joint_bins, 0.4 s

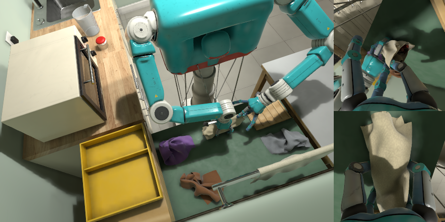R joints 49 13 -83 86 49 -78 -47, 313 -13 763, 0 0 -100, -67 74 0, 64, tips 0 -41 123, 37 0 123, 0 36 123, -36 0 123. L joints 31 47 -67 113 68 -39 -28, 311 75 852, 2 -70 -71, -8 71 -70, 0, tips 0 6 126, 75 0 122, 0 -6 128, -75 0 122. Torso joints 540. Base. Camera 670 -264 1773, -48 0 -88, 25 96 -14

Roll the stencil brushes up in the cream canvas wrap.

128 128 128 128 128 128 128 70 128 137 127 118 128 126 128 118 125 138 128 125 128 128 128 128 128 128 128 1 128 128 128 128 128 128 128 128 128 128 128 128 128 128 128 128
